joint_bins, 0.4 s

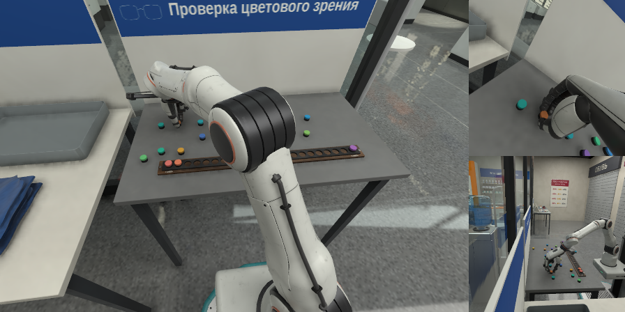R joints -28 29 79 -40 45 34, 742 309 27, 4 0 -100, 100 0 4, 15, tips 21 47 176, 34 84 178, 8 84 177, -14 59 80, -31 59 73. Torso joints 318. Base. Camera 21 149 564, 67 -8 -74, -11 -99 0

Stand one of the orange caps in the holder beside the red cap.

128 126 124 129 134 122 1 128 129 128 128 127 128 128 128 128 128 128 128 128 129 127 128 128 128 128
